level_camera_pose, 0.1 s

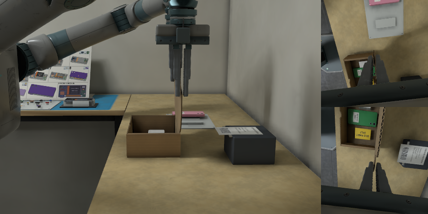R 54 148 924, 0 100 -1, 100 0 -1, 9. L 49 147 1209, 0 100 1, 100 0 4, 9. Base. Camera 335, 0 20 98, 100 0 0
R513537481500600499600500499009 L512537552500600501600500504009 B500500500

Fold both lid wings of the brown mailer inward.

R513541481500600500596500472009 L511541552500600500595500531009
